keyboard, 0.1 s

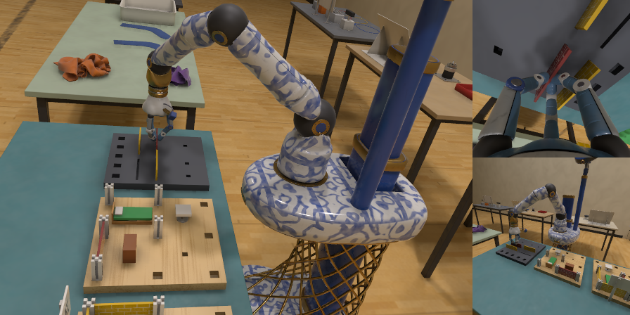R -170 656 1162, 0 100 -1, -99 0 -17, 1, tips 0 -12 146, 6 4 146, -6 4 146. Base. Camera 692, 8 51 86, 99 -15 0

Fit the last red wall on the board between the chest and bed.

> r2 z2 middle 1 0 -1
